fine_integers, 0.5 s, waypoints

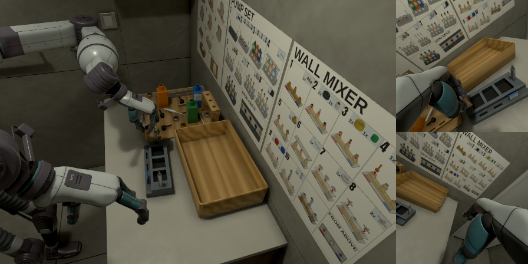R 613 -354 1211, 1 0 -100, 100 0 1, 119, tips 21 -14 152, 30 130 154, 6 130 154. L 658 92 1048, -1 0 -100, -100 -9 1, 0, tips 21 -47 152, 34 -67 154, 8 -68 153. Camera 765 -637 1711, 10 72 -69, 99 -11 2
61294,-35410,121071,22178,22190,57,11900,2131,-1370,15187,2994,12971,15356,576,13033,15449,65763,9196,104776,23214,-21129,-126,0,2131,-4745,15232,3365,-6662,15445,842,-6777,15345

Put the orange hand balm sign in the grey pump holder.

61269,-35409,121011,22179,22208,82,11900,2124,-1353,15192,2996,12954,15362,572,13023,15453,65281,1051,100824,22968,-21387,-181,0,2357,-6847,14394,3092,-5459,14959,777,-5896,14889
